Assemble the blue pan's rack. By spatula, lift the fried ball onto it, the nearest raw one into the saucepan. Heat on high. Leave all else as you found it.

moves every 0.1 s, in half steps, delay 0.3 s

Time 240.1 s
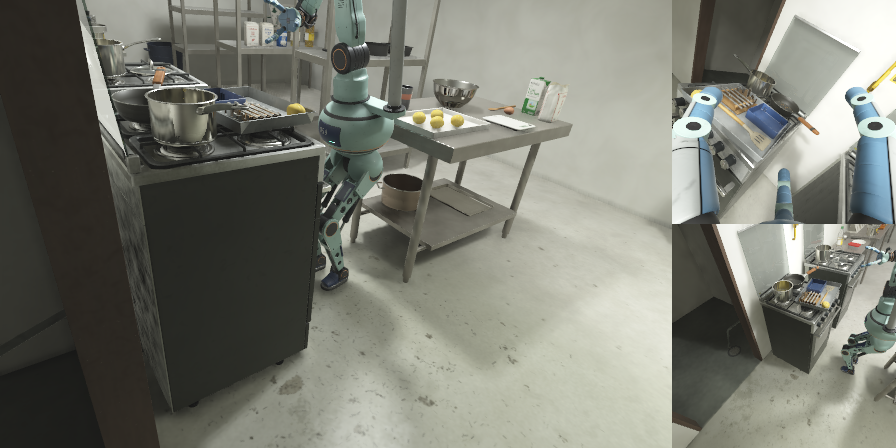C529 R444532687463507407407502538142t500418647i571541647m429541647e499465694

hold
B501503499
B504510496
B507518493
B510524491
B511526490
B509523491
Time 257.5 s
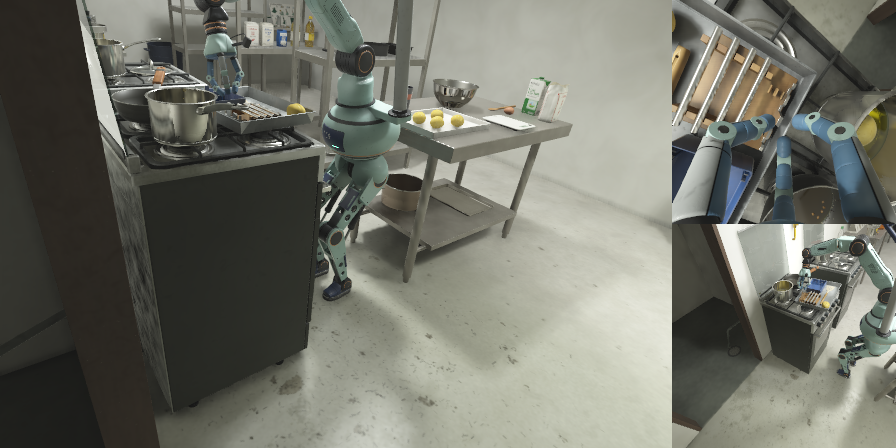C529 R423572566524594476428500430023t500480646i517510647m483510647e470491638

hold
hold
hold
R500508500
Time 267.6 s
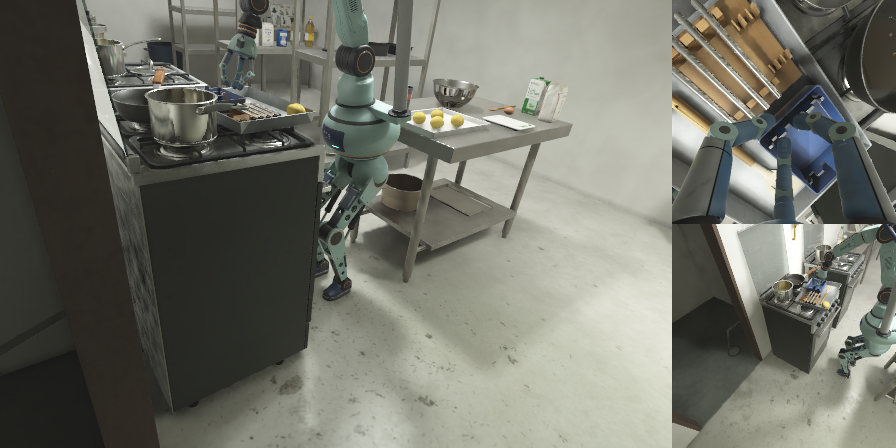C529 R424575598480594474407490536025t500480647i518510646m482511646e493470661

R543504488512456514500
R540502488512458514500
R541504490511458512500
R541504490511458512500
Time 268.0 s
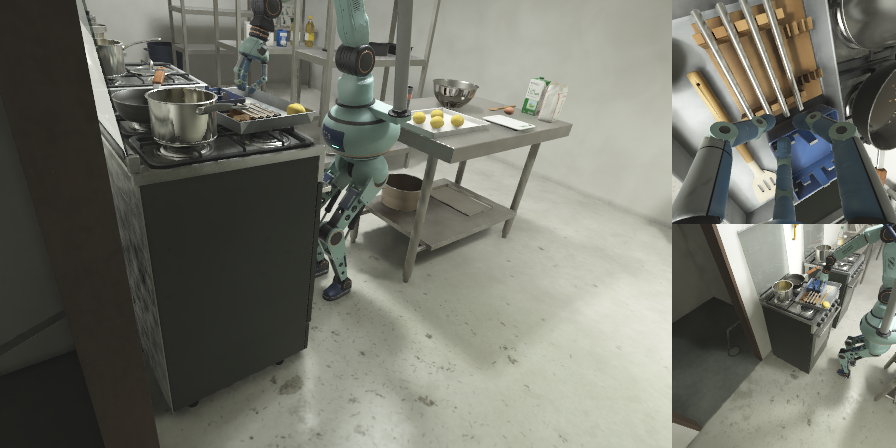C529 R433575595478594475402478502025t500480647i518510646m482511646e497468663

R543504488512456514500
R542502487510458515500
R540504488510458515500
R541504490511458512500
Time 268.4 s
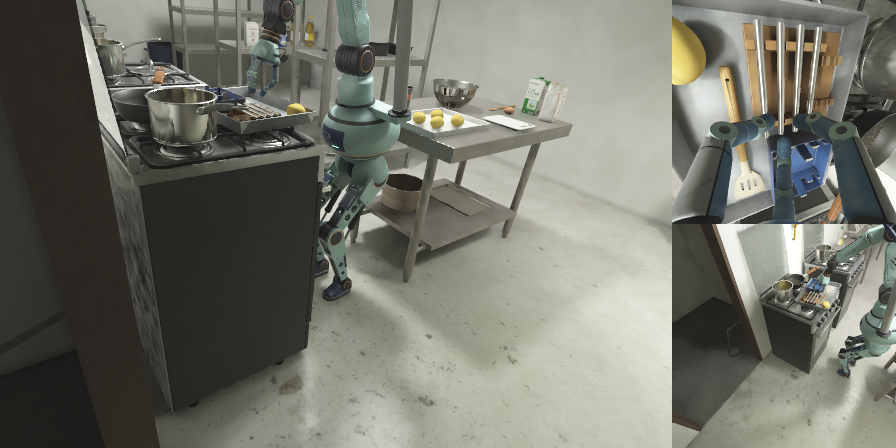C529 R442576593477594476410470469025t500480647i518510646m482511646e500467664

R537502490509462511500
R526502492507472507500
R517502496503484505500
R509502499502492503500
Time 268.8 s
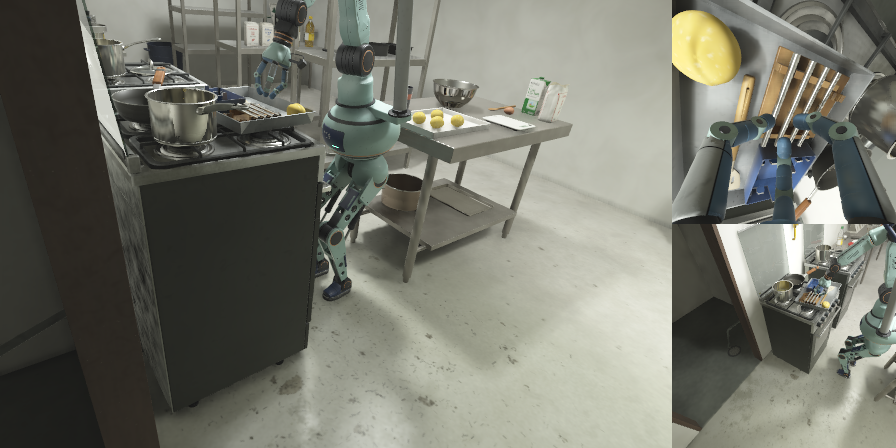C529 R450577590475594475427465441025t500480647i518510646m482511646e503467665

hold
hold
hold
hold
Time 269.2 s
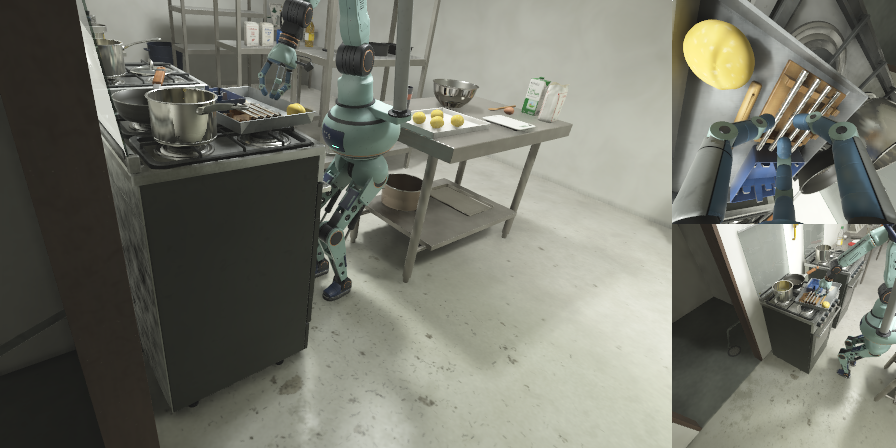C529 R453577590474593475433464435025t500480647i518510646m482511646e503466666

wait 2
R494506499
R490514499
R483526499498500501500
R477536498
R479536497
R485530496
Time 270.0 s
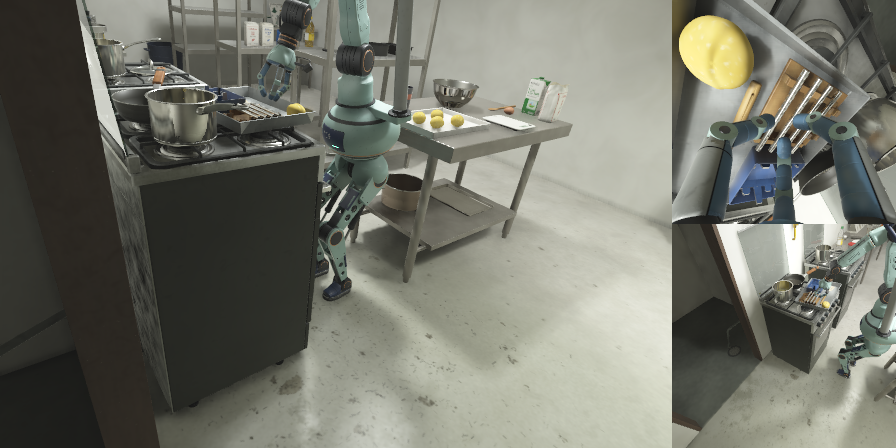C529 R451579590474593475433464435025t500480647i518510646m482511646e501467663

R492522496
R496512498
R500506500
R500502500
